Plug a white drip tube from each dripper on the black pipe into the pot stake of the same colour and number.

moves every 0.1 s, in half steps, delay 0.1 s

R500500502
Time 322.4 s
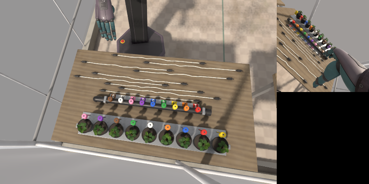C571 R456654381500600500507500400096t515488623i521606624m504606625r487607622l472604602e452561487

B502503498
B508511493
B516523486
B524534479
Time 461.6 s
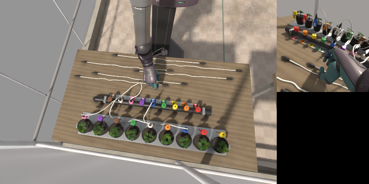C571 R509719336537593496489500401009t518530606i518565608m506543574r490540566l478539559e491585379

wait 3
R516510499500502500500
R532524497500504500500
R548536494500504500500
R548540494500506500500
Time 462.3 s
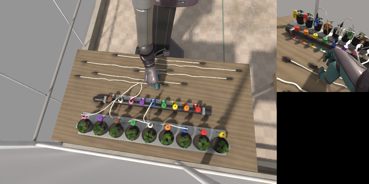C571 R514722335537593495487500401009t518530606i518565608m506543574r490540566l478539559e495588376

R538538496e540538469
R524534498
R510530500
R505526503
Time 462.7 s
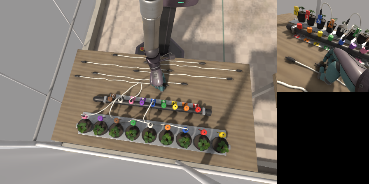C571 R519729334537593495485500401009t518530606i518565608m506543574r490540566l478539559e500594371

R500516502
hold
hold
Rt499505500i500495500
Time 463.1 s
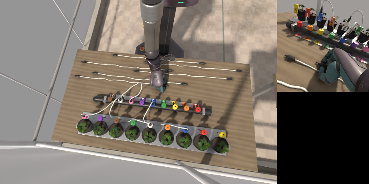C571 R519730335537593495485500401009t518530606i518564608m506543574r490540566l478539559e500596370

hold
hold
Ri501495500
Ri501495500
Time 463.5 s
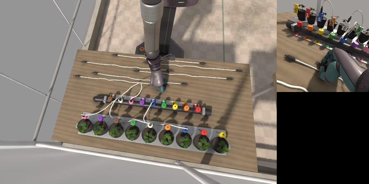C571 R519730335537593495485500401003t518533606i518559608m506543574r490540566l478539559e500596370

Rt499498500i500498500
Rt501511495i502489494m500500499r500500499l501500499
Rt503523486i505480485m500500497r500500497l501500497
R498502502t504531478i506474477
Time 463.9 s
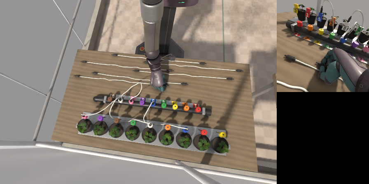C571 R519731335537593495485500401000t518534605i519556607m506543573r490540565l479539558e500596370

Ri506474478m500500497r500500497l501500497
Rt504529479m500500497r500500497l501500497
Rt504529479m500500497r500500497
Rm500500497r500500497l500500498
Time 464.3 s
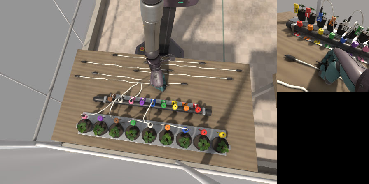C571 R519731335537593495485500401000t518536605i519557607m506543569r491540561l480539555e500596370

hold
Rt504529478i507472477m500500497r500501497l500501498
hold
R498496502m500500497
R498484502m500501498r499501499l500501499
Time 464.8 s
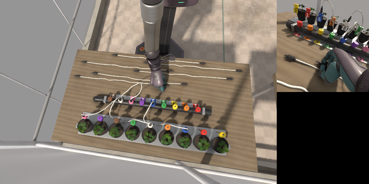C571 R519730335537593494485500401000t518536605i519557607m507543565r491541558l479540552e500596370

R496474501
R493464497t504526481i507474480m500501498r499501498l500501499
R489464496498498502500t503523485i505477484m500501498r500501498l500501498
R487464492495496509500t502519488i504480487m500501497r500501498
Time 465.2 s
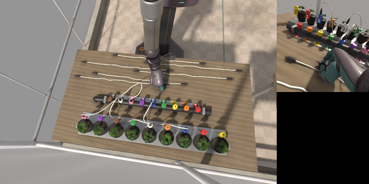C571 R518725334537593494485500401000t518537606i518557608m507545562r490542556l478541551e499591372

R480460489491490522500t501515491i503484490l500501499
R473448482485484533500t502515491m500501500r500502499
R461436474481478544500
R450424467478476552500
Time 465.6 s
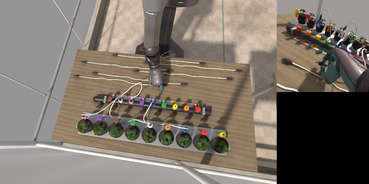C571 R514719331525596491492493401000t517536606i520557608m506546561r490543555l478542550e507584374

R443420458475474557500
R439420449475472557500
R440428441475472557500t503517490i503483490m500499501r500500501l500500501
R443436432475472557500
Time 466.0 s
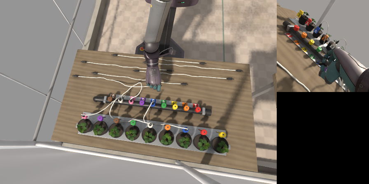C571 R503706323495597478513479403001t518536606i520557608m506546562r490544555l478542550e518576378

R449448431475472559500
R450456429473472559500t502517490i504483489e560528482
R452464425473472559500
R451468419473472559500t502520487i504481486
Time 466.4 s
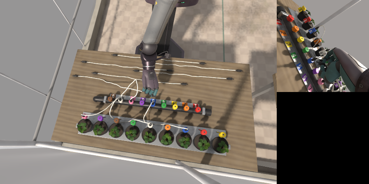C571 R493696310468586460538473411000t518536606i518556608m507545562r490543556l478542551e527579376

R450472413473474557500t503523485i505478484
R449474411475474557500t502520488i504481487
R449478411475472557500t501516491i503484490
R450480413475472559500t502517490
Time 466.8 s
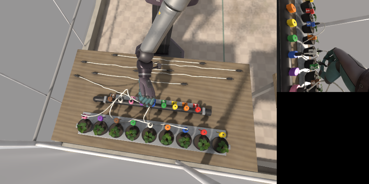C571 R483690292448561440563479425000t518536606i519556608m507545562r490543556l478542551e531590371

R453490422476474552500i503483489
R457502432479478546500
R463516447483484533500t502519489i503482488
R472526462488488524500t503522486i504479485
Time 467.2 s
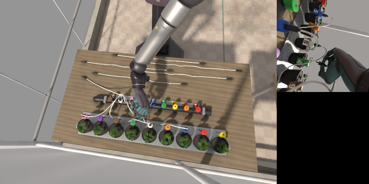C571 R476689279444539427576489436000t518536606i519556608m507545562r490543556l478542551e530604365

R480526477492492515500
Rt502517490i503483489m500501499r499500499
Rt501515491i503484490
R500498502498500500500
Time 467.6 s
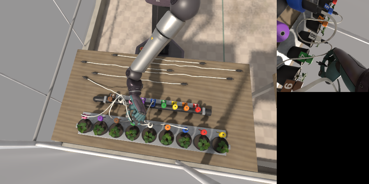C571 R473692275444530423580493440000t518536606i519556608m506545562r490543555l478542551e528610364

Rm500500501
R500500502
hold
hold
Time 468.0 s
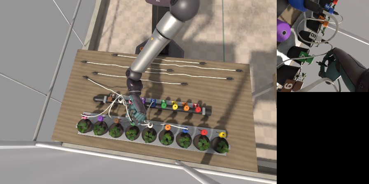C571 R473692275444530422580493440001t518536606i519556608m506546562r489543555l478542551e528611364

hold
hold
hold
R498498502
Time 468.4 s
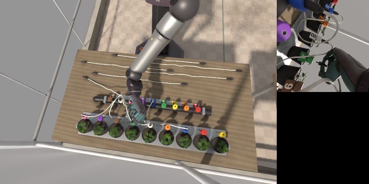C571 R473693275444530422580493440001t518536606i519556608m506546563r489543555l478542551e528611364

R496498503
hold
hold
hold
